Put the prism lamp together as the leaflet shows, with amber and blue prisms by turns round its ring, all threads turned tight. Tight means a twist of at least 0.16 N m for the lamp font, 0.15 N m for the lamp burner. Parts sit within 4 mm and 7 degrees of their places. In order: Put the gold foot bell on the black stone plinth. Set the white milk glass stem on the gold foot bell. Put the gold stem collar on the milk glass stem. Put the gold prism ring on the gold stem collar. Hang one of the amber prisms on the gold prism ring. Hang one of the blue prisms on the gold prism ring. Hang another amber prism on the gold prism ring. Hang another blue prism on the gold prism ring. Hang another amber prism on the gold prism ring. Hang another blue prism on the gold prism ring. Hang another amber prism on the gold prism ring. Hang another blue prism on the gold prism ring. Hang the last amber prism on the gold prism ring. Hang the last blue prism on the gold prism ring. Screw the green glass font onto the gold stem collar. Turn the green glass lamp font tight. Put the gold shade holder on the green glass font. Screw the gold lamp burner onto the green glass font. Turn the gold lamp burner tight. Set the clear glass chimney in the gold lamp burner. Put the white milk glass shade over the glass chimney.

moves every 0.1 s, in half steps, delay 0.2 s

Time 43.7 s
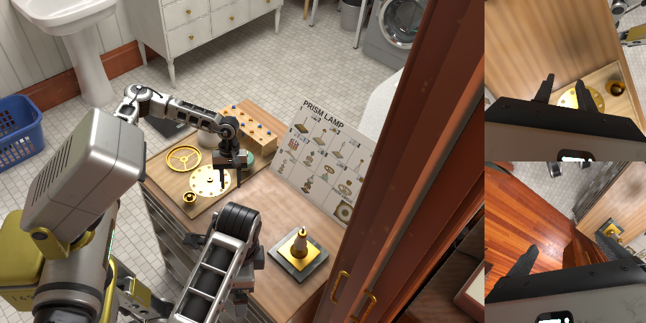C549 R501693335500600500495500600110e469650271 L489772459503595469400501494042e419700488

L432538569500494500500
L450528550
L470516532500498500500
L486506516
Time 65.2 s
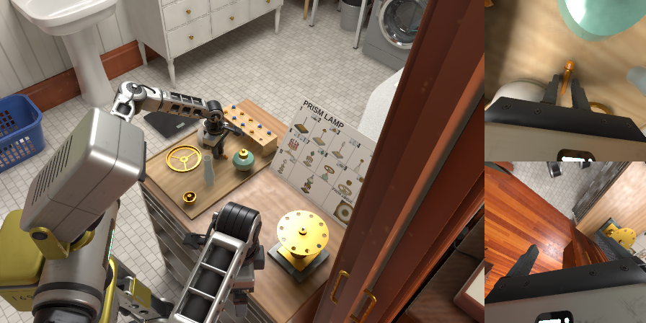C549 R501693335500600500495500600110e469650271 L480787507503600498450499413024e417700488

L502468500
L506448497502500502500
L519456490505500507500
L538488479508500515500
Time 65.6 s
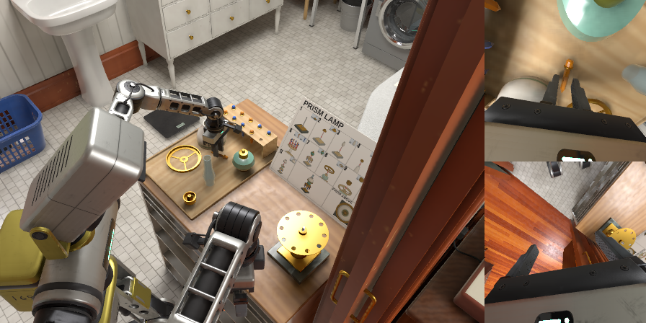C549 R501693335500600500495500600110e469650271 L481779507502600499450500413024e416698488

L545510474510500517503
L534512482508500513500
L517506490505500507500
hold
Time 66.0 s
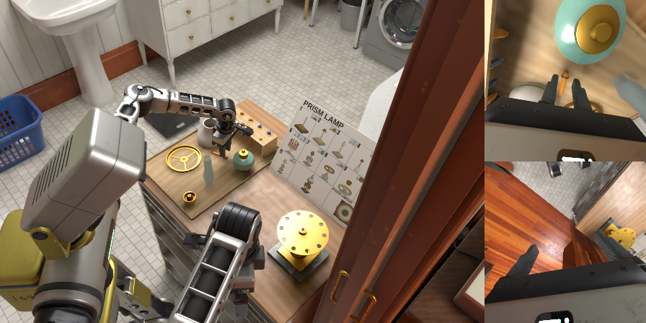C549 R501693335500600500495500600110e469650271 L489780503492600504450500413027e425703487

hold
hold
L500500500
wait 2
L500510500
L498520500
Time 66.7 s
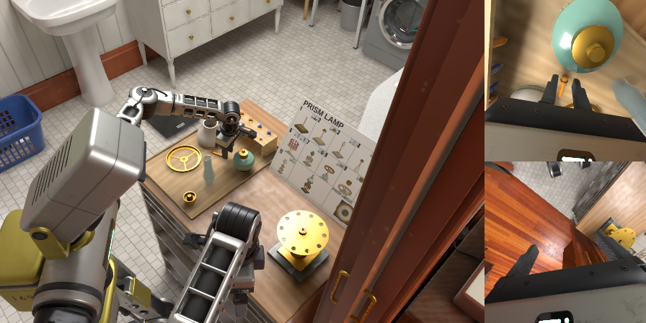C549 R501693335500600500495500600110e469650271 L489780502491599505450500413027e426703486

L498530500
L498530500
L500522500
L500510500500500500481
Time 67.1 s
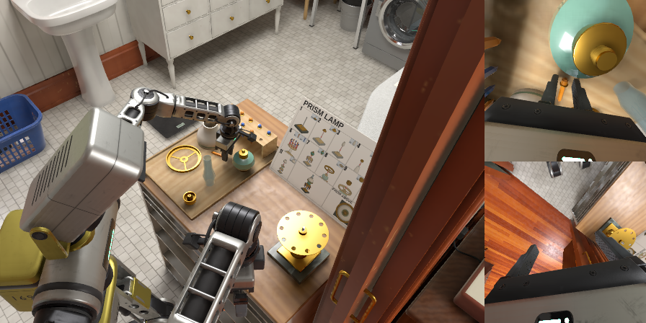C549 R501693335500600500495500600110e469650271 L489786502491599505450500413027e427705486

hold
hold
hold
L500498502
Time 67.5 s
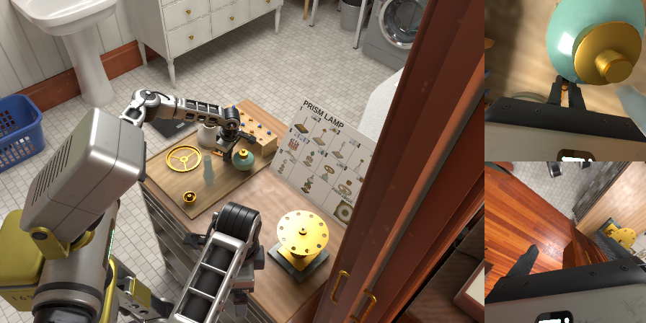C549 R501693335500600500495500600110e469650271 L489787502491599505450500413013e428705486

L500484500
L502464498
L507436487496502496500
L513414474491502493500
L525402453484506484500
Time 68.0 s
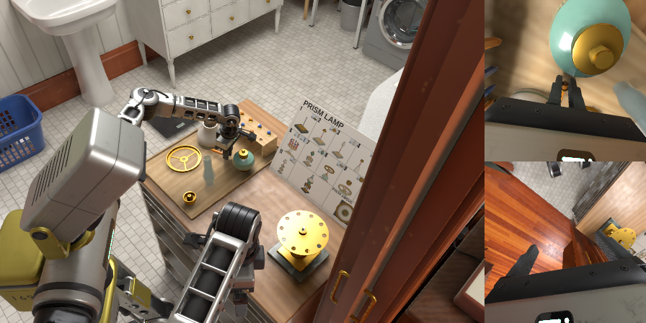C549 R501693335500600500495500600110e469650271 L489780501492600504450500414013e426703486

L534404430477508479500
L542412410473510473500
L548424398468512470500
L553434389466514466500
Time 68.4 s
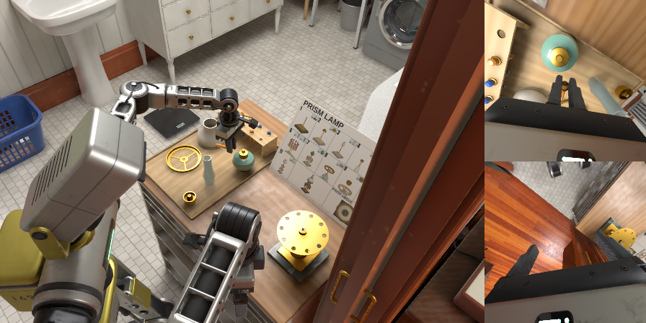C549 R501693335500600500495500600110e469650271 L496759487507599490445495417013e420698488

L555442385464514464500
L555448383463514462500
L555454383463514462500
L555460383463514462500
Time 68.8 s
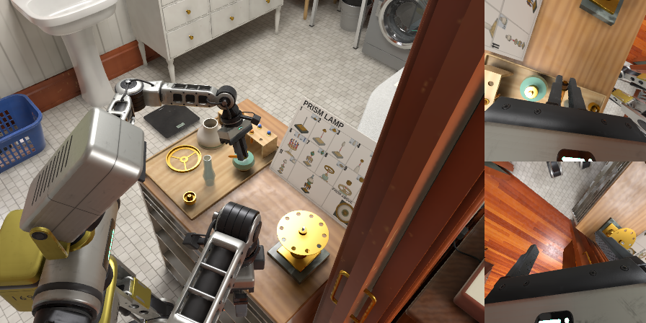C549 R501693335500600500495500600110e469650271 L507747463529589464435491425013e419697488

L555464383461514462500
L553466383461514462500e528510499
L553470385463514462500
L553472385463514462500
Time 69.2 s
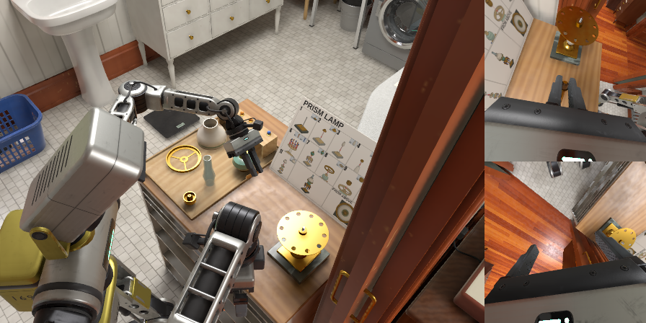C549 R501693335500600500495500600110e469650271 L517738439544565438424490435013e422699487

L549480385463514462500
L548484394466512464500
L543490404470512467500
L530498430477508477500
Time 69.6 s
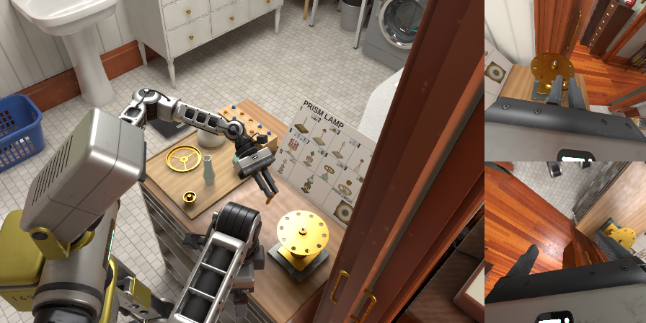C549 R501693335500600500495500600110e469650271 L528733415550533420416496446013e433707484

L517504458486504486500
L508504481493502493500
hold
hold
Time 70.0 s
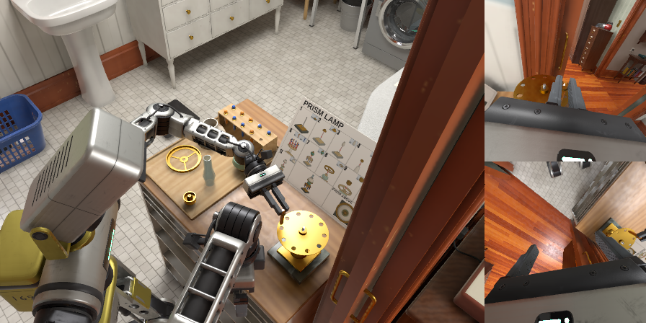C549 R501693335500600500495500600110e469650271 L532733404550517415414500450013e439716480

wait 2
L500504500502500502500
L502512498504500504500
L502532498
L500552500
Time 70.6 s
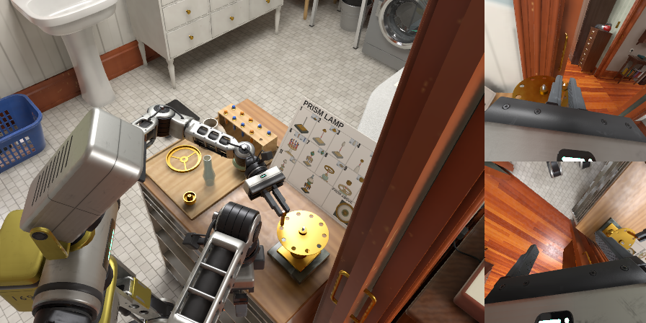C549 R501693335500600500495500600110e469650272 L532734404550519415414500450013e439716480

L500564500
L500562500
L500548500
L500530500
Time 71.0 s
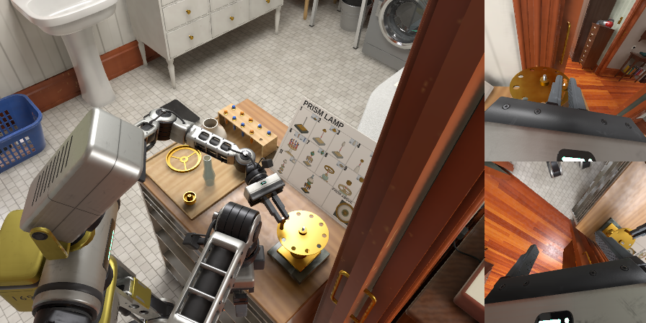C549 R501693335500600500495500600110e469650271 L532746404549520415414500450013e439722478

L500516500
L500508498500500500512
hold
hold
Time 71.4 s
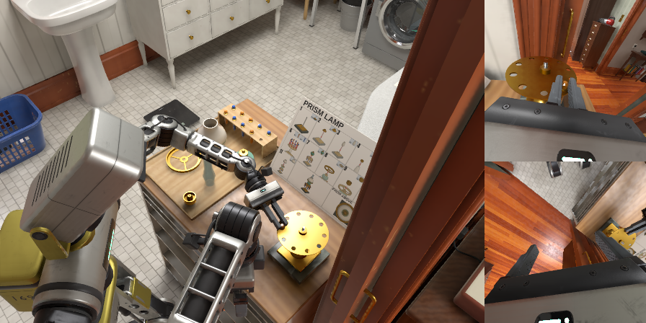C549 R501693335500600500495500600110e469650271 L532750404549519415414500450016e439724476

hold
L500498502
L500484502
L499470506500498502500
L500466538503488510500
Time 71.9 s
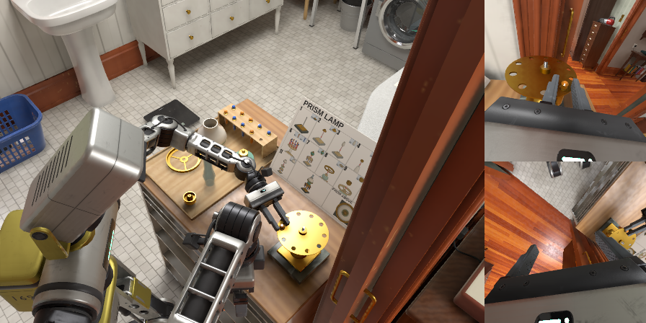C549 R501693335500600500495500600110e469650271 L532748404550520415414500449025e439724477

L501474578508476517500
L501490613511466521500
L501508629511462525503
L502518637511460527500
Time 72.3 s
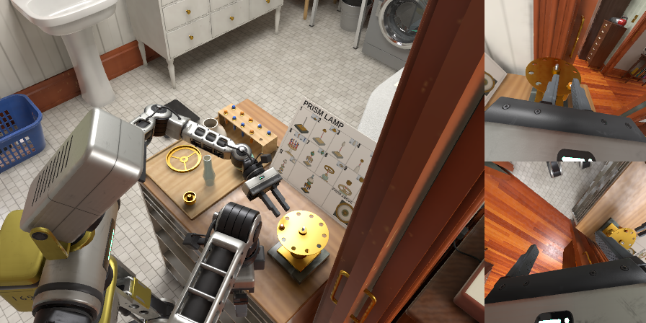C549 R501693335500600500495500600110e469650271 L533744418559529425423494437025e433713483

L502522637511460527500
L498524637511460527500
L498526637511458529500
L496528637511458529500
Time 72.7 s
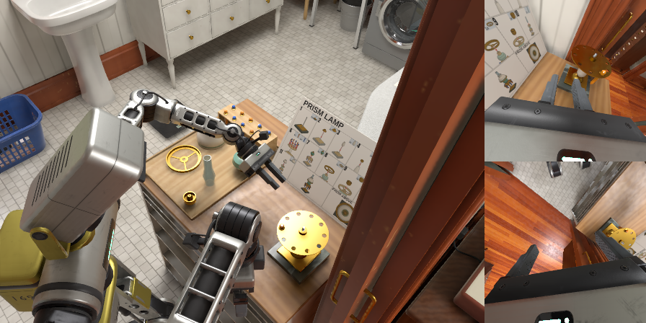C549 R501693335500600500495500600110e469650271 L533749451571550451450487414028e425704486

L496528637511460527500
L496528637513460527500
L494528636513458529500
L494528636511458529500e524496497
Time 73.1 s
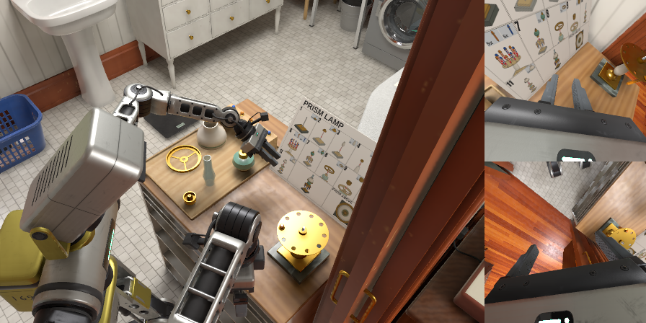C549 R501693335500600500495500600110e469650271 L532755480570567478480488403028e423701487

L494526634511460527500
L493522630513462525500
L492522616511466525500
L494514585508474519500
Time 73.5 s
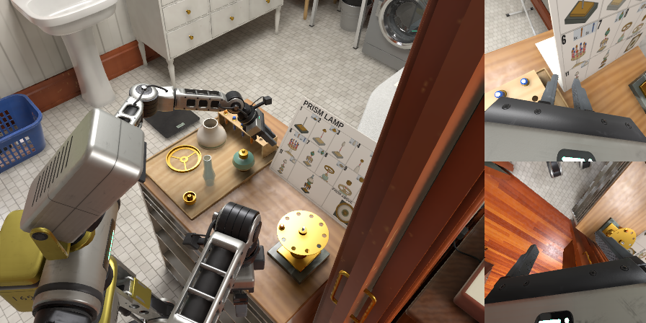C549 R501693335500600500495500600110e469650272 L531760508559581503510496401028e430701486

L498508551505482511500
L499504522
L501502506
hold
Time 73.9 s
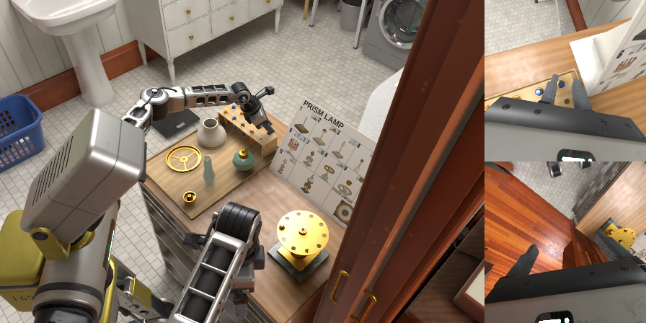C549 R501693335500600500495500600110e469650272 L530762518552585511521500402028e436703484

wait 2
L500508500
L498518502
L500526502
L500528500
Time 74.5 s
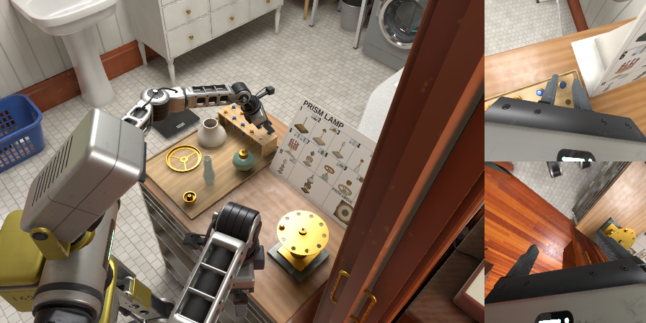C549 R501693335500600500495500600110e469650272 L530764518552585511521500402028e437703484

L500520498
L500510500500500500481
L500502500
hold
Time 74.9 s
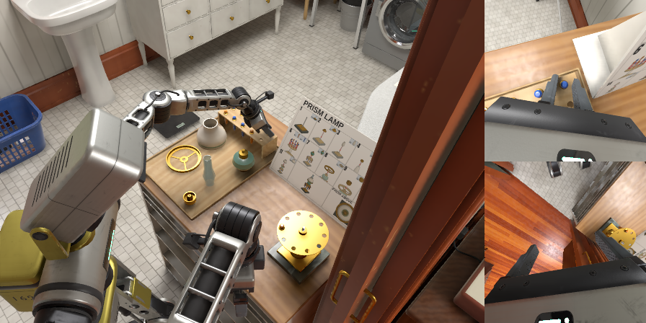C549 R501693335500600500495500600110e469650272 L530768518552585511521500402016e437705483

hold
hold
hold
L500500500500500500490
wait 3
L500498500
L500484500
L500462500
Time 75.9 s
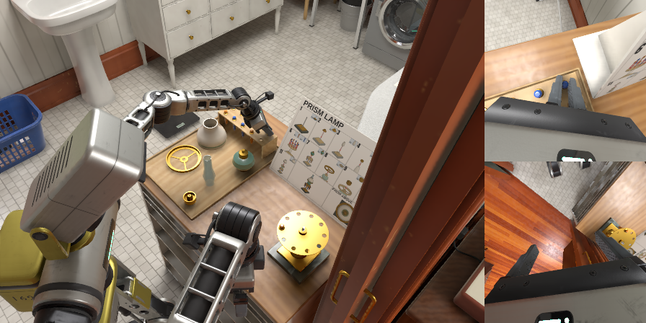C549 R501693335500600500495500600110e469650272 L530767518552585511521500402013e437705483

L500428500
L501402492
L503404455
L504424413
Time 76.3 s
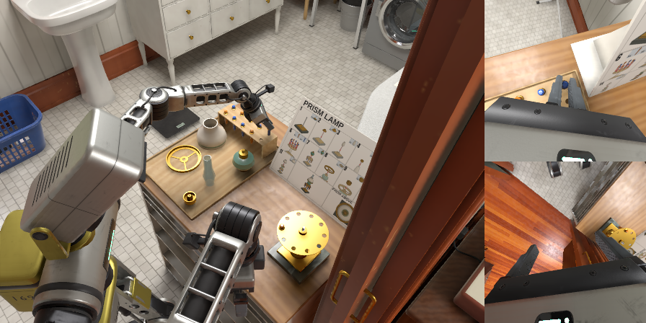C549 R501693335500600500495500600110e469650272 L530751517552585511521500402013e435700484

L505444387
L506456376
L507466372
L507468370e516488498
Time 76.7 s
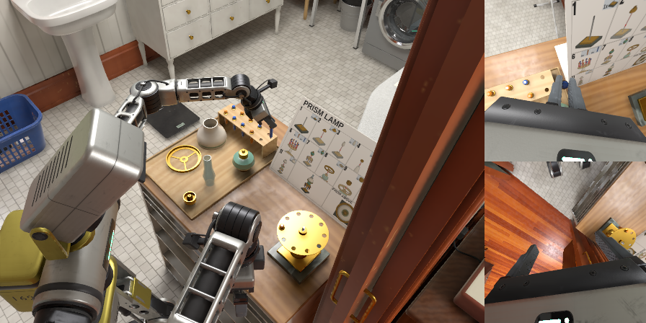C549 R501693335500600500495500600110e469650272 L531741496552585512521501402013e430697486

L507472368e526490495
L507472368e537492492
L507476368e546494484
L507476368e556492479
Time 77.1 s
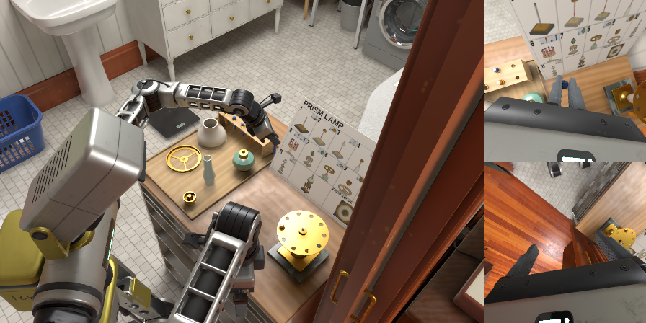C549 R501693335500600500495500600110e469650271 L532734469552585512521500402013e435695485

L505480369e567492472
L505482369e572490465
L507484368
L507488368
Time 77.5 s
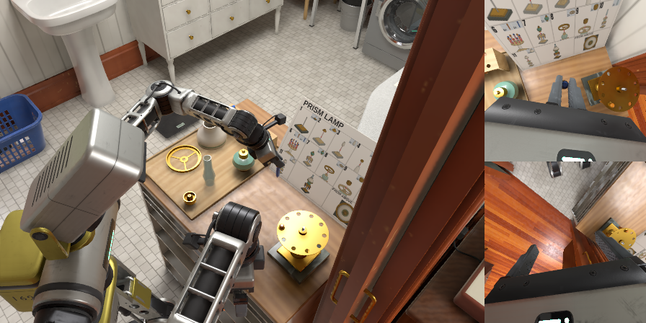C549 R501693335500600500495500600110e469650272 L532729441552585512521500402013e448693479

L506492366
L505498369
L506510376e574492425
L505520391
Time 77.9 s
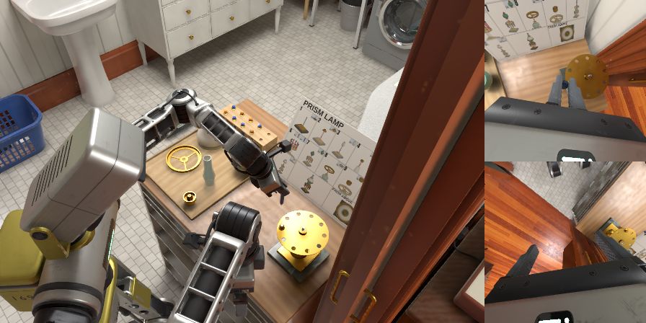C549 R501693335500600500495500600110e469650272 L533728413552585512521500402013e465692466

L503528425
L500530462
L499520488
hold
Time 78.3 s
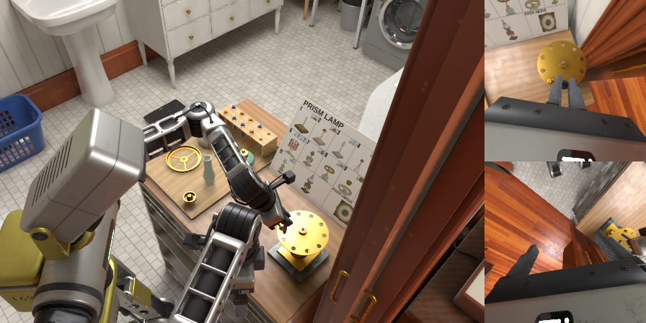C549 R501693335500600500495500600110e469650272 L534733396552585512522500402013e475693455

hold
L502500500
hold
L500500500
hold
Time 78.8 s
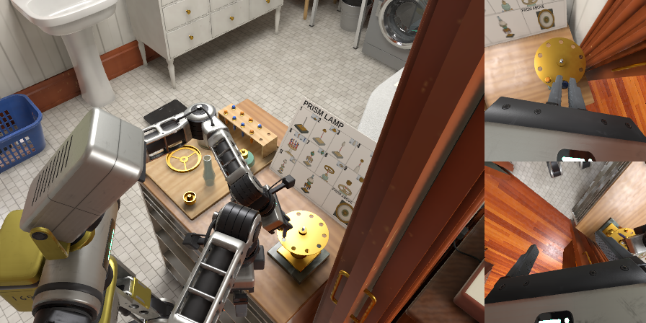C549 R501693335500600500495500600110e469650271 L534734396552585511521500402013e475693454

hold
L500508502
L500520502
L500540502
L498554500
L500560500
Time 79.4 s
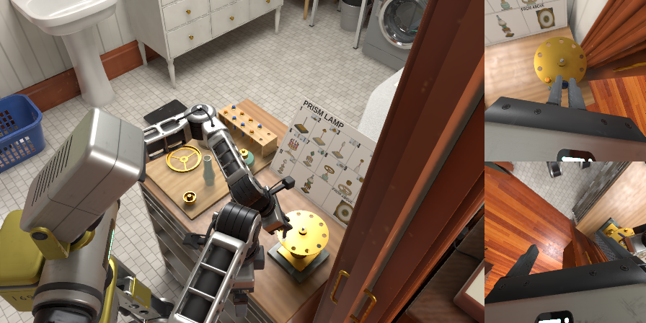C549 R501693335500600500495500600110e469650271 L534737396552585511521500402013e475695455

L500558500
L500544500
L500528500
L500514500
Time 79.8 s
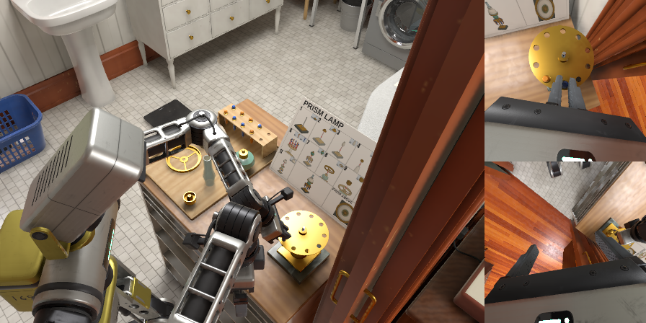C549 R501693335500600500495500600110e469650271 L534750396552585511521500402013e474701455

L498506500500500500512
hold
L500502500
hold
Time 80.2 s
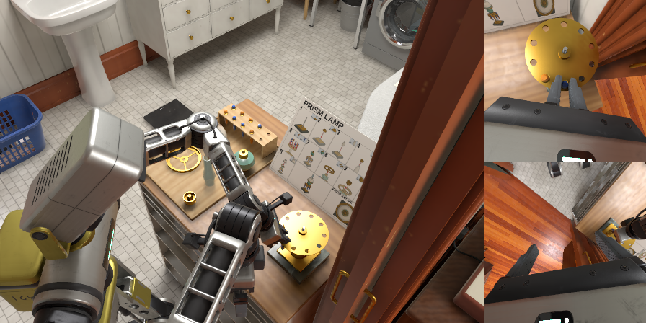C549 R501693335500600500495500600110e469650271 L534752396552585511521500402025e474702455

L500498500
L500482500
L499466506
L493464541498500502500
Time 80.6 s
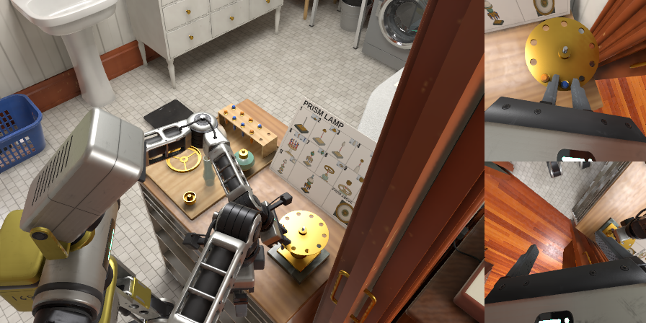C549 R501693335500600500495500600110e469650271 L534751396552585511521500402025e474702455

L486472582498500504500e451478564
L479490615499500508500e431484579
L479504625499500508503e417494580
L477514630499500508500e414498571
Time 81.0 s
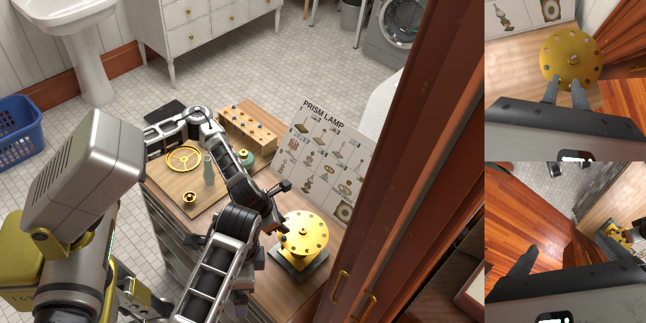C549 R501693335500600500495500600110e469650272 L531745411549586511521500402025e465698466

L477518630499500508500
L477518632499500506500
L477520632499500506500
L477522630499500508500
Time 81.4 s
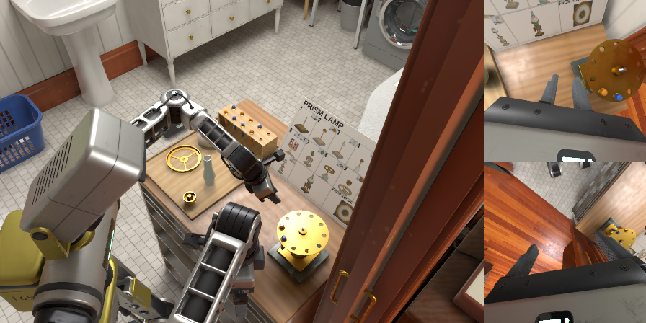C549 R501693335500600500495500600110e469650271 L527748439545589510521500402028e447698480

L477522630499498508500
L479520629499500506500
L477522630499500506500
L477522630499500506500
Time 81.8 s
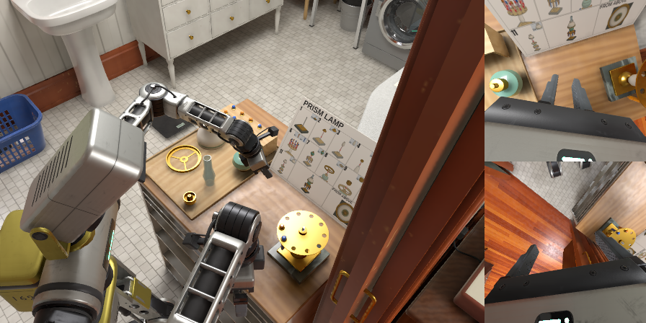C549 R501693335500600500495500600110e469650271 L522753466540591509521500402028e432698485

L477524630499500508500
L477524632499500508500
L477524630499500506500
L478522621499500506500e514500498
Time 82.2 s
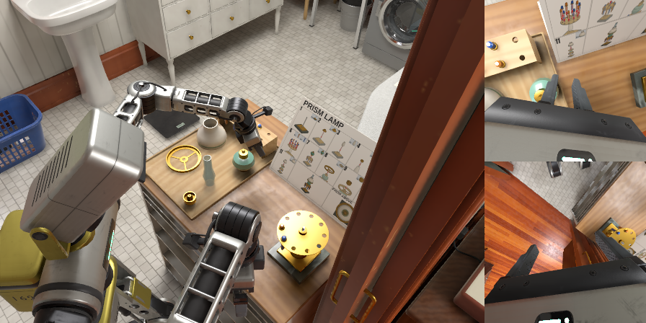C549 R501693335500600500495500600110e469650271 L518758494535594507521500402028e427698487

L481520611501500506500
L488512584500500504500
L490510554500500504500
L495504525
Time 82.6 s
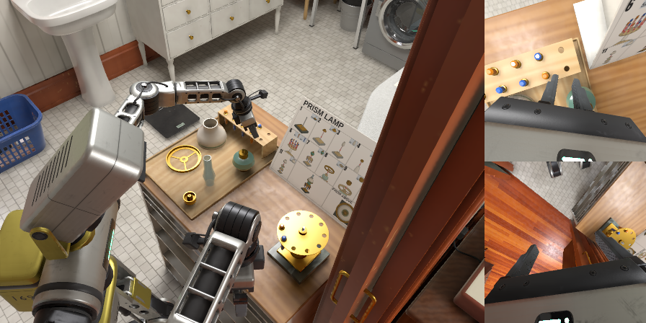C549 R501693335500600500495500600110e469650271 L514762517531595506521499402028e431699486

hold
hold
hold
hold
